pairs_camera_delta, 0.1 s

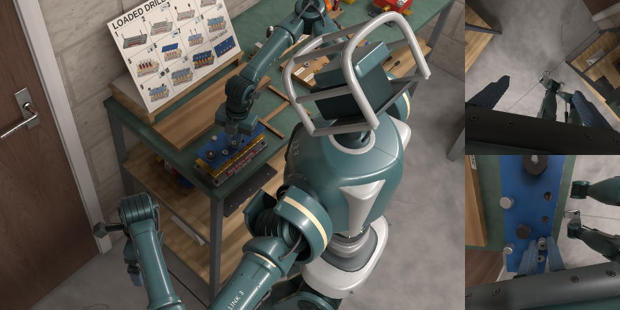R 4 -36 1508, -6 64 76, 92 34 -21, 17. L -199 237 1198, -4 61 79, 19 -77 61, 110. Base. Camera 1286, 4 -61 -79

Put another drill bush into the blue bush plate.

R: position x=+0 y=+2 z=+3 rotation rx=+0.0 ry=-0.1 rz=+0.0 grip=-8 | L: position x=+0 y=+0 z=+0 | base forward=+0 left=+0 turn_left=+0.0
